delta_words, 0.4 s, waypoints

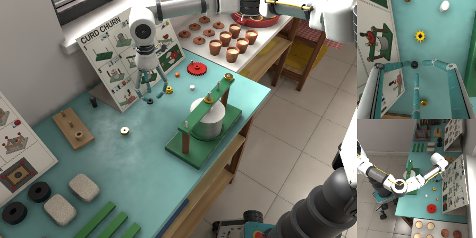R -105 716 729, 1 100 0, 34 -1 -94, 37, tips 0 -25 199, 22 13 199, -21 13 199. Base. Camera 1556, 0 76 65, 100 0 0

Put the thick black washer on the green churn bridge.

R left 9 down 29 away 1 ccw 1 tipleft 1 open 1t500500500i500500500m500500500 B500500500
